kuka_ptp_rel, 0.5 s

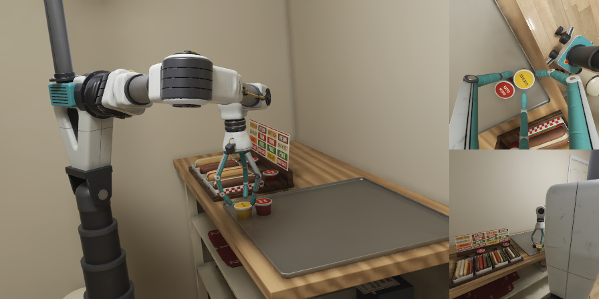R joints 64 107 -75 131 -92 76 114, 256 -409 61, 0 0 -100, -1 100 0, 61, tips 0 -37 199, 32 18 200, -32 18 199. Torso joints 387. Base. Camera -625 -1296 504, 67 71 -23, 71 -70 -10

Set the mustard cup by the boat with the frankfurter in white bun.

PTP_REL {A1 -1.20, A2 -0.83, A3 -1.31, A4 -0.44, A5 -1.67, A6 -1.94, A7 0.60}
GRIP(61.1)
